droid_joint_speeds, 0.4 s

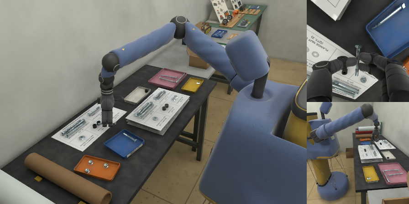R joints 114 8 -106 95 -67 24 44, 720 179 54, -2 14 -99, -72 68 11, 3, tips 0 -13 158, 15 12 160, -15 12 160. Torso joints 457. Base. Camera -156 815 881, 55 -63 -55, -77 -64 -2

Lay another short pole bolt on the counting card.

[0.08, -0.08, -0.24, -0.29, 0.02, 0.12, -0.94, 1.00, 0.000, 0.000, 0.000, 0.000, 0.000, 0.000, 0.000, 0.000, 0.000, -0.001, 0.000, 0.000, 0.000]
